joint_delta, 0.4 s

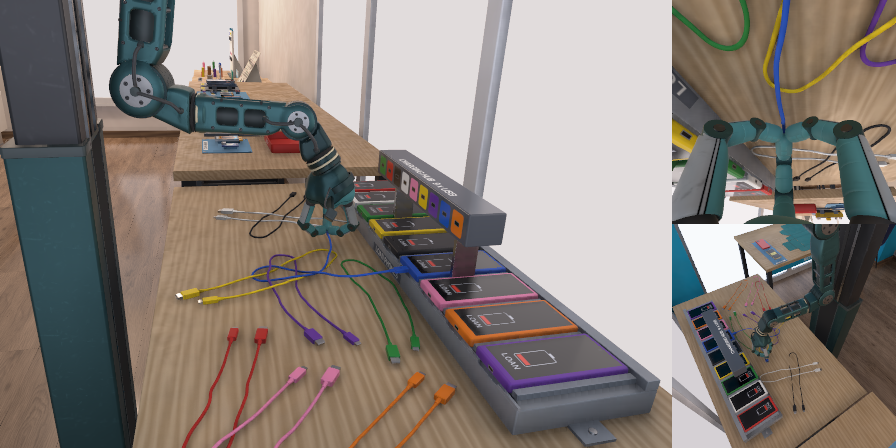R joints 12 -17 104 -5 -54 -139, 341 -11 26, 8 33 -94, -72 67 17, 1, tips 0 -11 136, 10 6 136, -3 2 135. Torso joints 825. Base. Camera 61 -925 412, 29 89 -36, 95 -30 4

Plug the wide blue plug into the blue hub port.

R502499515503486496499t500511492i485491488m511494490
